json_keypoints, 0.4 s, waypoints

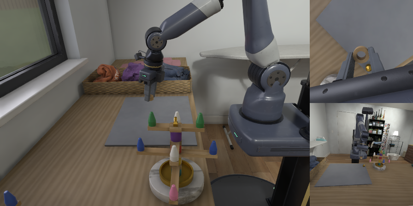R 504 19 183, 16 -8 -98, -43 -90 0, 30. Camera 422 775 524, 8 -89 -44, -100 -6 -5
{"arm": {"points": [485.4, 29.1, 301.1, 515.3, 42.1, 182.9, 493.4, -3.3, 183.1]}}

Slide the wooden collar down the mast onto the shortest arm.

{"arm": {"points": [437.0, 158.7, 351.4, 460.8, 173.4, 233.0, 452.5, 134.5, 233.2]}}
